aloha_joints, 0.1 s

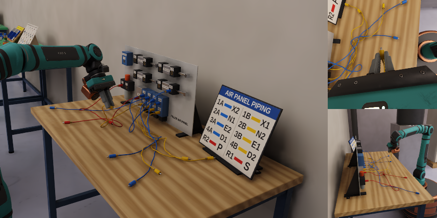R joints -41 -10 106 -32 91 -77, 496 218 182, 26 -47 -84, -88 -48 0, 12. Base. Camera 193 -1059 617, 38 87 -32, 92 -38 5
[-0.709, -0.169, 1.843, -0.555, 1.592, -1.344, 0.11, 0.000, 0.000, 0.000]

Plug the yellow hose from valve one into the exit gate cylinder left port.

[-0.647, -0.211, 1.837, -0.579, 1.487, -1.596, 0.00, 0.000, 0.000, 0.000]
